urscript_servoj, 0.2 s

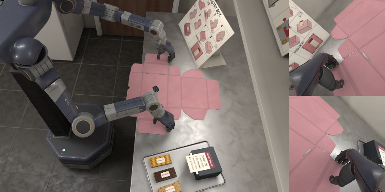R joints 34 54 -65 64 39 -70 22, 606 -225 23, -23 1 -97, 97 -1 -23, 51, tips 15 14 125, 21 81 126, 4 80 125, -12 80 122, -27 82 110. L joints 34 56 -69 63 41 -68 23, 611 224 22, -23 0 -97, -97 0 23, 51, tips 15 -14 124, 21 -80 126, 4 -79 125, -12 -80 122, -28 -82 109. Torso joints 639. Base. Camera 530 -801 1130, -2 56 -83, 100 6 2
servoj([0.6014, 0.9338, -1.1324, 1.1198, 0.6729, -1.2298, 0.3871]) # right
rq_move(119) # right
set_thumb([0.015, 0.014, 0.125]) # right
set_index([0.021, 0.081, 0.126]) # right
set_middle([0.004, 0.080, 0.125]) # right
set_ring([-0.012, 0.080, 0.122]) # right
set_little([-0.027, 0.082, 0.110]) # right
servoj([0.6016, 0.9756, -1.2003, 1.0991, 0.7176, -1.1951, 0.4030]) # left
rq_move(120) # left
set_thumb([0.015, -0.014, 0.124]) # left
set_index([0.021, -0.080, 0.126]) # left
set_middle([0.004, -0.079, 0.125]) # left
set_ring([-0.012, -0.080, 0.122]) # left
set_little([-0.028, -0.082, 0.109]) # left
set_torso([0.639])
set_base([0.000, 0.000, 0.0000])

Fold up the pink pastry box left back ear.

servoj([0.6603, 0.8881, -1.1592, 1.2190, 0.6406, -1.2705, 0.4027]) # right
rq_move(121) # right
set_index([0.021, 0.079, 0.126]) # right
set_middle([0.004, 0.079, 0.125]) # right
set_ring([-0.013, 0.080, 0.122]) # right
servoj([0.6765, 0.9351, -1.2441, 1.2119, 0.6969, -1.2321, 0.4429]) # left
rq_move(122) # left
set_index([0.021, -0.079, 0.126]) # left
